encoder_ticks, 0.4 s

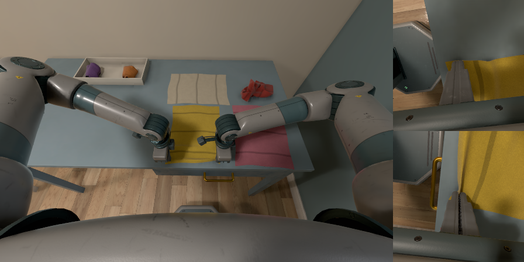R joints 70 30 -108 125 -121 78 11, 397 -100 834, -1 0 -100, 100 -1 -1, 2. L joints 80 30 -121 126 60 -68 14, 400 130 834, 0 0 -100, 100 -1 0, 0. Torso joints 805. Base. Head 0 58. Camera 123 0 1516, 53 0 -85, 0 -100 0
2843,2387,820,3466,677,2939,2174,2,2957,2394,673,3483,2727,1277,2204,0,805,0,0,2048,2048,2707

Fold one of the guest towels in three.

2841,2388,819,3463,674,2938,2172,1,2960,2398,675,3484,2731,1276,2205,19,805,0,0,2048,2050,2707
